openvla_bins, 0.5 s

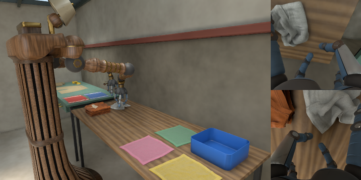R -154 140 1959, -2 97 26, 100 3 -6, 33, tips 0 -26 179, 143 0 160, 0 27 179, -144 0 160. L -259 40 2206, 17 96 22, -98 15 9, 34, tips 0 27 179, 146 0 158, 0 -26 179, -140 0 163. Base. Camera 649, -4 -98 -22

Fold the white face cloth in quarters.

136 136 146 122 117 119 44 128 128 128 128 128 128 128 128 128 128 128 128 147 129 133 144 171 144 44 128 128 128 128 128 128 128 128 128 128 128 128 128 128 128
